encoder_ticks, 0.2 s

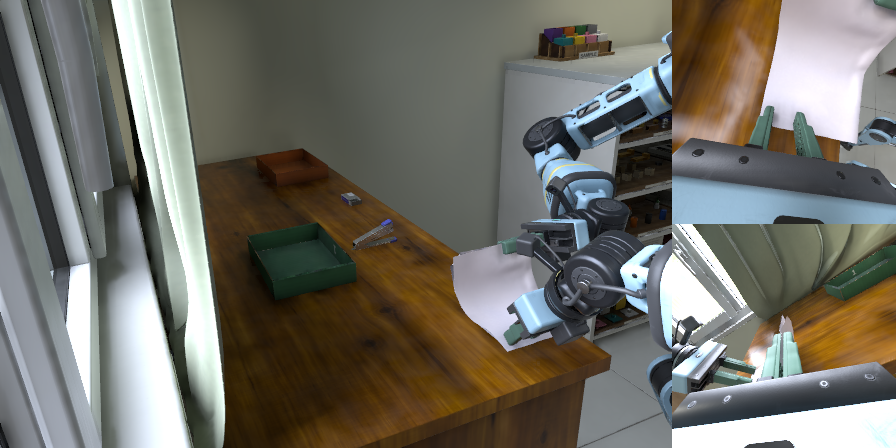R joints 88 26 -101 116 138 71 -62, 510 17 82, 91 42 0, 40 -86 -32, 2. L joints 95 57 -81 110 82 -44 -17, 519 172 17, 26 -56 -78, -91 -42 0, 28. Torso joints 342. Base. Camera 724 878 492, 7 -92 -38, -100 -5 -6
3044,2345,895,3369,3614,2861,1338,2,3124,2696,1122,3299,2980,1543,1856,28,342,0,0,2048

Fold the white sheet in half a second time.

3101,2264,838,3365,3664,2948,1078,0,3122,2694,1119,3296,2978,1543,1857,28,342,0,0,2048
